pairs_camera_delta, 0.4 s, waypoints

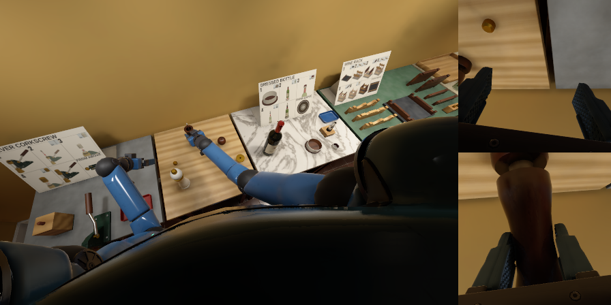R -240 -117 949, -54 -36 76, -78 56 -29, 46. L -446 47 788, 0 -4 100, -100 0 0, 94. Base. Camera 897, 0 -47 -88

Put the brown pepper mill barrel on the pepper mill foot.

R: position x=+0 y=+4 z=+8 rotation rx=+0.1 ry=-0.1 rz=+0.0 grip=-9 | L: position x=+0 y=+0 z=+0 | base forward=+0 left=+0 turn_left=+0.0
